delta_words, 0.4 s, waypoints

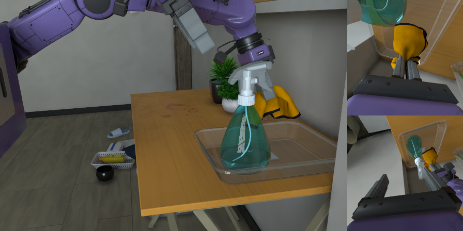R 47 45 592, 53 85 5, -8 0 100, 94. L 230 197 770, 33 93 -14, -12 19 98, 11. Camera 353, -1 30 95, 100 4 0

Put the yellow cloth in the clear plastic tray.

R right 0 tipaway 0 L right 8 down 79 away 4 tipaway 0 close 5
